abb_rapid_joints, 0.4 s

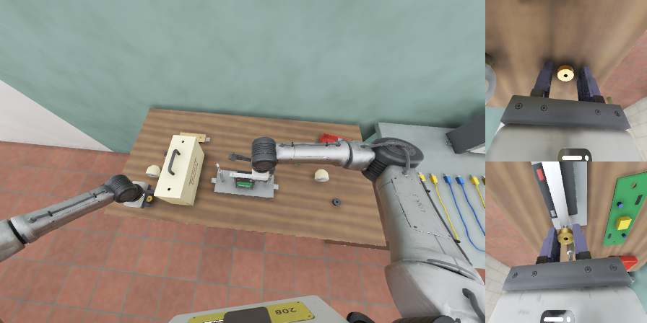R joints 68 33 -89 115 69 -88 5, 420 -92 150, 0 0 -100, 98 -22 0, 24. L joints 67 65 -108 103 68 -55 -56, 407 389 21, 0 0 -100, -98 22 0, 44. Torso joints 372. Base. Head -7 66. Camera 219 -7 738, 41 -5 -91, -11 -99 0
T_ROB_R: MoveAbsJ [68.0,32.6,-89.0,114.7,68.8,-87.9,5.0], vmax, fine, tool0;
T_ROB_R: g_MoveTo 24.4;
T_ROB_L: MoveAbsJ [67.1,64.8,-108.3,103.3,68.3,-55.4,-55.7], vmax, fine, tool0;
T_ROB_L: g_MoveTo 43.6;
Set_torso [372.1];
Set_base [0.0,0.0,0.0];
Set_head [-6.6,65.9];

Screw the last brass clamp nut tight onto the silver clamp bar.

T_ROB_R: MoveAbsJ [67.2,32.5,-89.5,114.1,67.8,-87.2,4.7], vmax, fine, tool0;
T_ROB_R: g_MoveTo 1.1;
T_ROB_L: MoveAbsJ [66.5,64.3,-108.3,102.5,68.1,-54.8,-55.6], vmax, fine, tool0;
Set_base [0.0,0.1,0.0];
